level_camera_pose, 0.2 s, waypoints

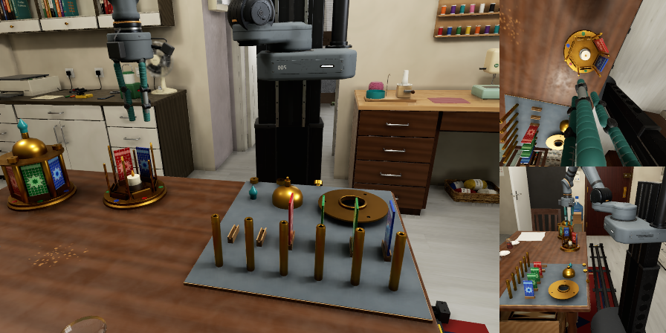R -289 186 853, 0 100 0, -72 0 69, 34. Base. Camera 430, -1 37 93, 100 4 0
R428546463500600500428500569034 B500500500

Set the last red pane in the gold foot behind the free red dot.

R449547448500600499423500564034
